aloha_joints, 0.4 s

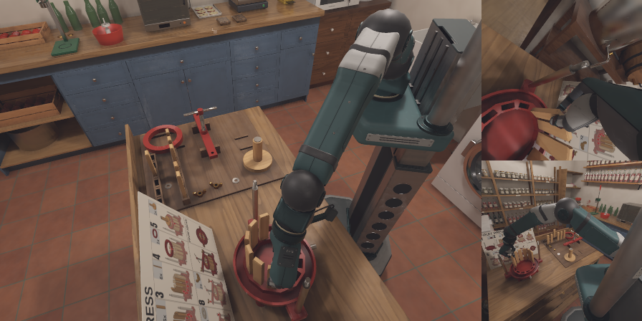R joints -67 53 69 30 -33, 335 628 160, 27 -21 -94, -6 97 -24, 3, tips 16 32 125, 16 55 126, 6 44 65. Torso joints 753. Base. Camera 330 876 774, 18 -68 -71, -98 -21 -5
[-1.166, 0.933, 1.212, 0.530, -0.583, 0.03, 0.016, 0.032, 0.125, 0.016, 0.055, 0.126, 0.006, 0.044, 0.065, 0.753, 0.000, 0.000, 0.000]

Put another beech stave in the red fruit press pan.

[-1.165, 0.935, 1.210, 0.533, -0.585, 0.08, 0.016, 0.027, 0.125, 0.016, 0.059, 0.126, 0.006, 0.044, 0.065, 0.753, 0.000, 0.000, 0.000]
